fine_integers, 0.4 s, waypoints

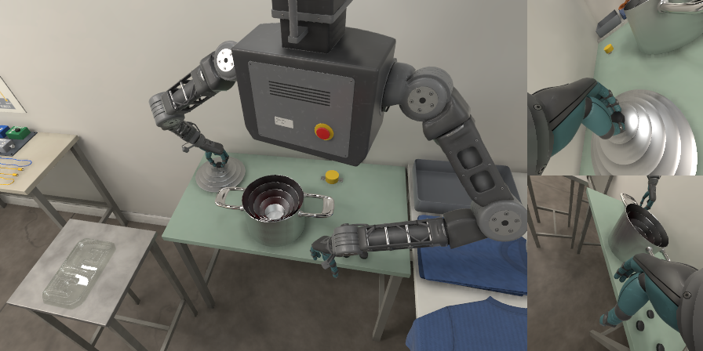R -141 -93 151, -7 -15 -99, 46 87 -17, 79, tips 15 0 124, 21 93 125, 4 94 126, -12 94 122. L 182 561 80, 1 -1 -100, -47 88 -1, 22, tips 17 -28 124, 24 -65 125, 6 -66 125, -10 -43 56. Base. Camera -692 -292 1171, 58 40 -71, 47 -87 -11
-14135,-9348,15095,-7473,-30055,2544,7894,1501,-25,12433,2061,9334,12550,437,9405,12560,-1246,9430,12200,18204,56150,8024,-7616,30447,-190,2215,1702,-2836,12387,2417,-6471,12489,644,-6631,12451,-982,-4267,5591,0,0,0

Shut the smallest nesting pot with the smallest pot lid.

-14132,-9493,15113,-7469,-30048,2570,7856,1505,-17,12435,2061,9306,12544,432,9423,12560,-1243,9449,12199,17969,56251,7417,7326,30546,-218,702,1702,-6038,11079,2157,-4925,11919,593,-4946,11781,-980,-4270,5583,3,0,0
